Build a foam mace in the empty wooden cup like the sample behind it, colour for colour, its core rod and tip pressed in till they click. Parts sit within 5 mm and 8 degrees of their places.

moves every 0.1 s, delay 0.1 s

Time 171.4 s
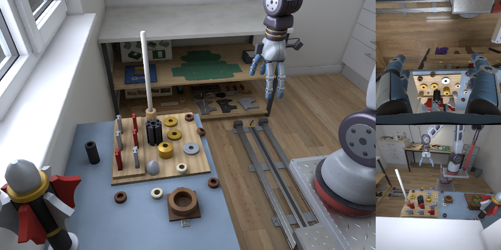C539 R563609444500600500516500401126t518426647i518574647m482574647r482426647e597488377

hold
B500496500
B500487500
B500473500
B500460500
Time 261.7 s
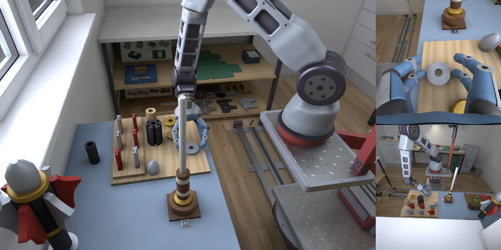C539 R503659422512561422401500485062t518460647i518539647m482539647r482462646e519529459

Rt500501500i500499500m500499500r500501500
Rt500504500i500494500m500494500r500506500
Rt500502500i500499500m500499500r500501500
R500498500i500497500m500497500r500503500
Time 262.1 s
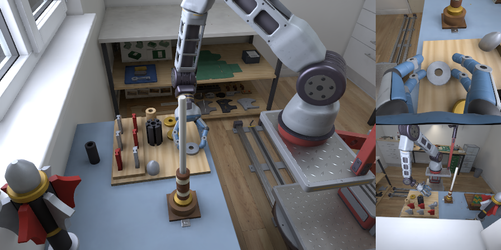C539 R503659422512561422401500485054t518464647i518534647m482535647r482465646e519530459

R500496500t500501500i500501500m500499500r500500501
R500489500r500501500
R500479500
R500474500
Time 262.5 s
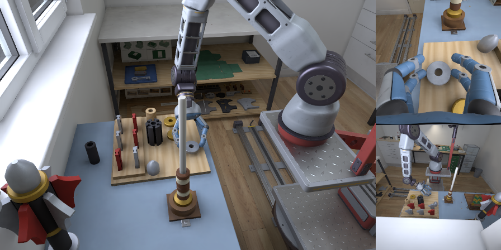C539 R503656422512561422401500485053t518465647i518534647m482535647r482465647e520528459

R500477500
R500485500
hold
hold
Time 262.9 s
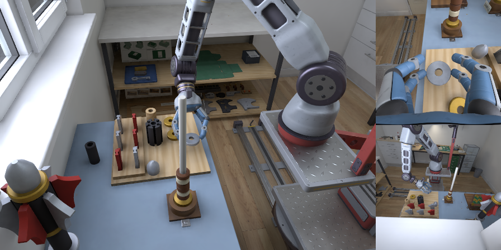C539 R503647422512562422401500485053t518465647i518535647m482535647r482465647e526521456

hold
R499494500
R499486499
R499473496
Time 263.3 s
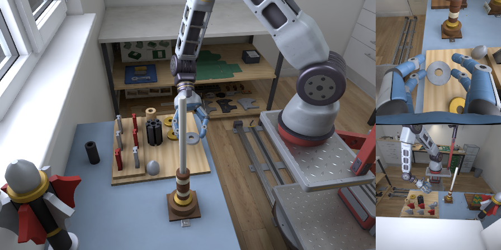C539 R503646422512561422401500485053t518465647i518535647m482535647r482465647e526520456

R499462492500501500500
R498452487
R496448483500502500500
R495446480
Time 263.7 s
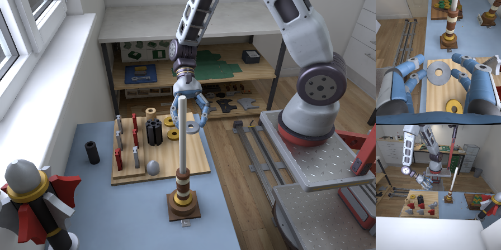C539 R502629418511562422401500486053t518465647i518535647m482535647r482465647e536510449

R495447478500501499500m500498499
R495448476500501499500
R495448475500502500500
R496448475m500499500
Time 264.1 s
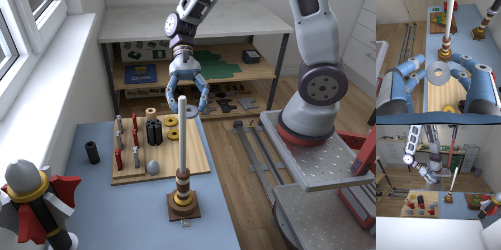C539 R500607408510563423401500488053t518465647i518535647m482534646r482465647e551498438

R496449475499502500500
R495449474499502500500
R494449474500502500500
R495451472
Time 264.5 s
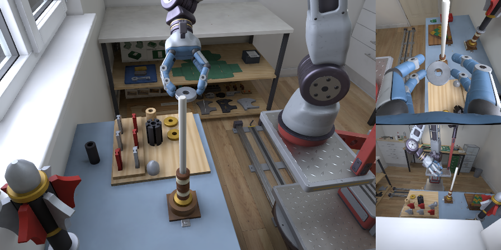C539 R498587399507563422400500491053t518465647i518535647m482534646r482465647e567491429

R496453471499502500500
R497459469m500499501
R498468469
R498482475500501500500r500502500
